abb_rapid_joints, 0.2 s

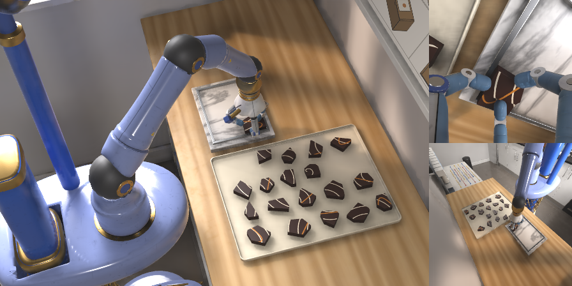R joints -25 44 7 98 -3 37 -56, 483 257 872, 0 5 -100, 2 100 5, 36, tips 0 -22 131, 24 14 133, -25 14 133. Torso joints 578. Base. Camera 118 -1040 2428, 12 63 -77, 96 -28 -8
MoveAbsJ [-25.0,44.3,6.7,97.6,-3.4,37.1,-56.2], vmax, fine, tool0;
g_MoveTo 36.3;
Set_thumb [0.0,-22.1,131.4];
Set_index [24.3,14.1,132.7];
Set_middle [-24.6,13.9,132.9];
Set_torso [577.7];
Set_base [0.0,0.0,0.0];

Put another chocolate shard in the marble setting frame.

g_MoveTo 35.2;
Set_thumb [0.0,-22.6,130.9];
Set_middle [-24.6,14.4,132.9];
Set_base [0.1,-0.1,0.0];
